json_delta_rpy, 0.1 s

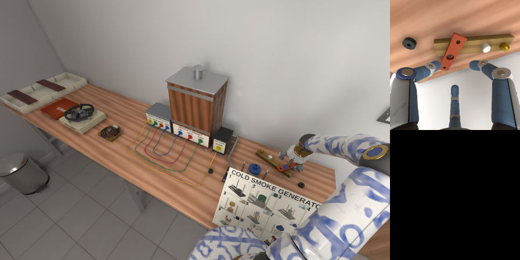R 573 -314 905, 37 -20 -91, 92 25 32, 64, tips 0 -40 146, 35 20 146, -34 20 146. Base. Camera 23 156 1609, 73 4 -69, 6 -100 0

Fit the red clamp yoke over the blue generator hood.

{"arm": {"position": {"x": 1.3, "y": -3.3, "z": -3.9}, "rotation": {"roll": -0.5, "pitch": 0.7, "yaw": 1.7}, "grip": 0.44}}
